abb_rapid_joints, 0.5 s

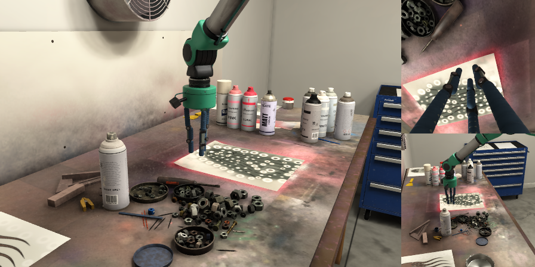R joints -17 48 26 56 0 50 42, 891 261 70, 0 0 -100, 42 91 0, 33. Torso joints 279. Camera -89 529 433, 92 -26 -29, -27 -96 1
MoveAbsJ [-16.8,48.3,26.0,56.1,0.3,49.6,41.6], vmax, fine, tool0;
g_MoveTo 33.0;
Set_torso [278.8];

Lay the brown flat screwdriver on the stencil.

MoveAbsJ [-20.6,44.3,28.3,60.6,0.1,46.7,64.8], vmax, fine, tool0;
g_MoveTo 51.6;
